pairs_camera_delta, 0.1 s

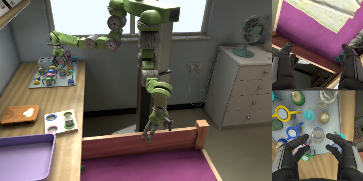R -640 -219 1875, -3 84 54, 100 6 -4, 46, tips 18 -31 147, 18 31 146, -18 31 147, -18 -31 147. L 107 217 1115, -3 84 54, -78 32 -54, 126, tips 18 74 147, 18 -74 147, -18 -74 147, -18 74 147. Base. Camera 977, 3 -84 -54

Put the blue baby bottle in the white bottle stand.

R: position x=+0 y=+2 z=+0 rotation rx=+0.2 ry=-0.1 rz=+0.2 thumb thumb_x=+0 thumb_y=-1 thumb_z=+0 index index_x=+0 index_y=+0 index_z=+0 middle middle_x=+0 middle_y=-1 middle_z=+0 ring ring_x=+0 ring_y=+0 ring_z=+0 | L: position x=+0 y=+0 z=+0 | base forward=+0 left=+0 turn_left=+0.0
